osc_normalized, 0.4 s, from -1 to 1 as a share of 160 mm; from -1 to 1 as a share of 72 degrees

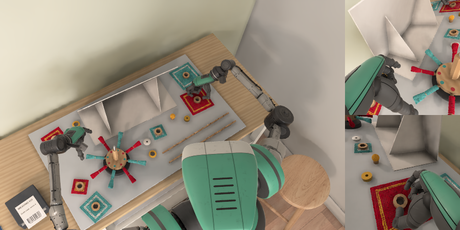R 537 -316 828, -31 30 -90, 71 71 -1, 26, tips 16 18 107, 16 75 107, 6 44 74, -10 40 66, -22 39 59. L 566 246 922, -18 -18 -97, -72 70 0, 72, tips 15 12 123, 15 -106 124, 6 -44 75, -10 -40 66, -21 -39 59. Base. Camera -45 374 2261, 35 -33 -88, -57 -82 8

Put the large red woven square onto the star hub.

[-0.010, 0.016, -0.094, 0.000, 0.000, 0.000, 0.60, 0.001, 0.035, 0.003, 0.000, -0.040, 0.000, 0.000, 0.000, 0.000, 0.000, 0.000, 0.000, 0.000, 0.000, 0.000, 0.000, 0.000, 0.000, 0.000, 0.000, 0.000, -0.49, 0.000, 0.000, 0.000, 0.000, 0.000, 0.000, 0.000, 0.000, 0.000, 0.000, 0.000, 0.000, 0.000, 0.000, 0.000, 0.000, 0.000, 0.000]
